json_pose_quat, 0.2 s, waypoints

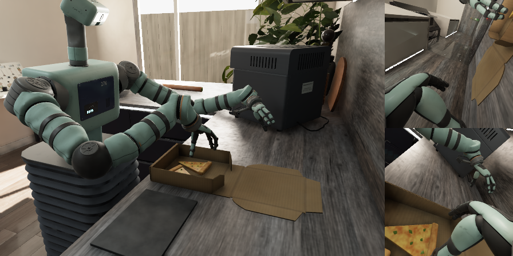R 489 31 74, 0 1 -100, 51 86 1, 81, tips 13 -9 104, 17 87 105, 4 88 105. L 680 244 113, 56 -36 -74, -24 79 -57, 81, tips 13 10 103, 18 -89 104, 3 -90 105. Base. Camera 763 -748 456, -35 87 -34, 93 37 -1
{"right": {"position": [0.489, 0.031, 0.074], "rotation": [0.001, -0.267, -0.964, -0.005], "gripper": 0.081, "thumb": [0.013, -0.009, 0.104], "index": [0.017, 0.087, 0.105], "middle": [0.004, 0.088, 0.105]}, "left": {"position": [0.680, 0.244, 0.113], "rotation": [0.253, -0.201, 0.911, -0.255], "gripper": 0.081, "thumb": [0.013, 0.010, 0.103], "index": [0.018, -0.089, 0.104], "middle": [0.003, -0.090, 0.105]}, "base": [0.000, 0.000, 0.000]}

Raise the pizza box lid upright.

{"right": {"gripper": 0.080}, "left": {"position": [0.695, 0.172, 0.114], "rotation": [0.299, -0.118, 0.912, -0.257]}}
